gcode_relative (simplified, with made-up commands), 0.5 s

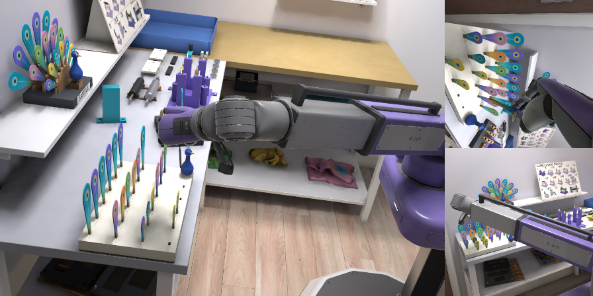R 712 244 186, 2 -82 -57, 99 10 -10, 0, tips 15 41 121, 24 52 120, 6 53 122, -8 29 64, -17 31 57. Base. Camera 611 1123 698, 1 -86 -51, -99 -7 11

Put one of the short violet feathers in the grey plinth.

G91 G1 X12.7 Y-119.2 Z-10.9 A12.3 B0.7 C2.6 S0.0
